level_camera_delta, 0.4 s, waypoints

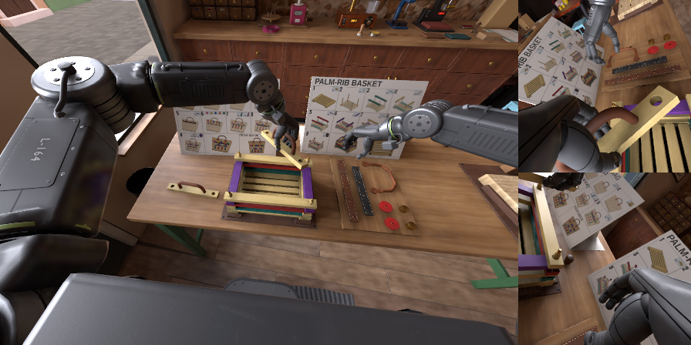R 303 407 389, -1 100 -1, -51 1 86, 38, tips 13 14 104, 17 65 106, 4 64 105, -11 65 102, -24 67 92. L 72 367 371, -10 98 -20, -86 -18 -48, 22, tips 13 -22 105, 18 -56 105, 4 -56 105, -10 -56 102, -23 -53 91. Base. Camera 572, 0 80 60, 100 0 0

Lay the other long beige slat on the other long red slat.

R528514515501493500499t500500500m500499500r500500500l500500500 L582520449516565484485t500488497i500506499m499504499r500502499 B500500500
